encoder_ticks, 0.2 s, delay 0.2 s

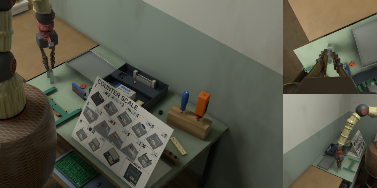R joints -14 23 44 89 0 24 -34, 535 125 103, 0 0 -100, 74 -67 0, 16. Torso joints 409. Base. Camera -845 -790 1367, 72 22 -66, 36 -93 8
1890,2314,2546,3062,2044,2317,1666,16,409,0,0,2048

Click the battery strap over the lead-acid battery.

1890,2325,2551,3055,2043,2306,1667,16,409,0,0,2048
